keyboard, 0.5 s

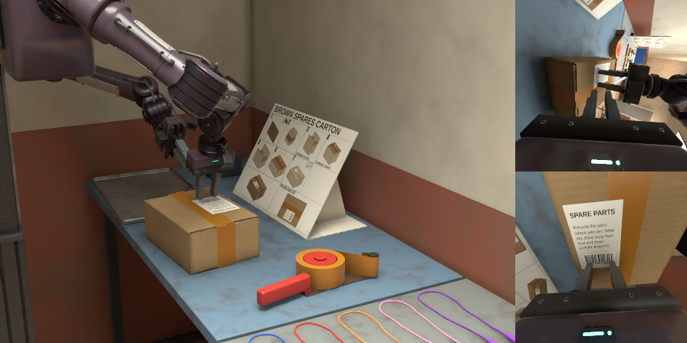R -133 566 1650, -14 96 24, -85 0 -52, 30. L -189 511 1744, 46 47 -75, 25 -88 -40, 14. Base. Camera 1511, 0 30 96, 100 1 0

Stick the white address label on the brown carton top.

R> d12 r71 s20
